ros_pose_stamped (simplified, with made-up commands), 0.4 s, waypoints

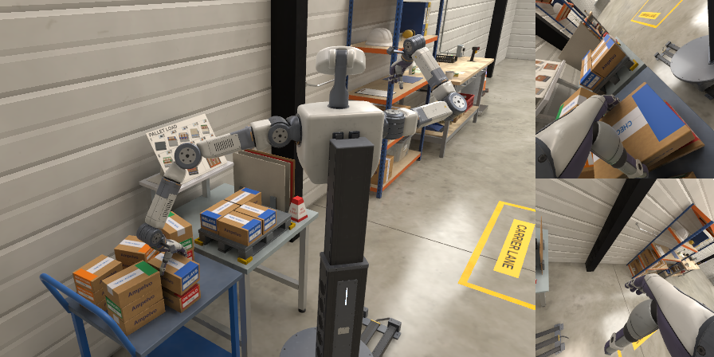R 489 -425 747, 0 0 -100, 100 0 0, 96, tips 15 -12 123, 21 106 124, 4 106 125, -13 107 122, -28 104 102. L 44 660 159, 7 10 -99, -72 69 2, 96, tips 19 16 121, 21 -112 120, 3 -111 124, -13 -110 120, -28 -105 102. Base. Camera -1467 520 1202, 90 -15 -41, -17 -99 -1
right_pose: {position: {x: 0.4887, y: -0.4253, z: 0.7466}, orientation: {x: 0.707, y: 0.707, z: -0.001, w: 0.001}}
right_gripper: {position: 0.0960}
right_thumb: {thumb_x: 0.0149, thumb_y: -0.0120, thumb_z: 0.1231}
right_index: {index_x: 0.0211, index_y: 0.1057, index_z: 0.1242}
right_middle: {middle_x: 0.0039, middle_y: 0.1063, middle_z: 0.1253}
right_ring: {ring_x: -0.0125, ring_y: 0.1067, ring_z: 0.1216}
right_little: {little_x: -0.0281, little_y: 0.1044, little_z: 0.1022}
left_pose: {position: {x: 0.0439, y: 0.6603, z: 0.1593}, orientation: {x: -0.393, y: 0.918, z: 0.032, w: 0.052}}
left_gripper: {position: 0.0960}
left_thumb: {thumb_x: 0.0191, thumb_y: 0.0158, thumb_z: 0.1213}
left_index: {index_x: 0.0211, index_y: -0.1121, index_z: 0.1195}
left_middle: {middle_x: 0.0031, middle_y: -0.1106, middle_z: 0.1241}
left_ring: {ring_x: -0.0126, ring_y: -0.1101, ring_z: 0.1205}
left_little: {little_x: -0.0278, little_y: -0.1046, little_z: 0.1021}
base: {forward: 0.0000, left: 0.0000, turn_left: 0.000}

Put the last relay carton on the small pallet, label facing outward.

right_pose: {position: {x: 0.4889, y: -0.4283, z: 0.7453}, orientation: {x: 0.707, y: 0.707, z: 0.000, w: 0.000}}
left_pose: {position: {x: 0.0970, y: 0.6041, z: 0.1920}, orientation: {x: -0.389, y: 0.919, z: 0.028, w: 0.052}}
left_thumb: {thumb_x: 0.0110, thumb_y: -0.0071, thumb_z: 0.1243}
left_index: {index_x: 0.0209, index_y: -0.0942, index_z: 0.1245}
left_middle: {middle_x: 0.0044, middle_y: -0.0937, middle_z: 0.1261}
left_ring: {ring_x: -0.0115, ring_y: -0.0980, ring_z: 0.1235}
left_little: {little_x: -0.0278, little_y: -0.1046, little_z: 0.1022}
base: {forward: 0.0001, left: -0.0001, turn_left: 0.000}
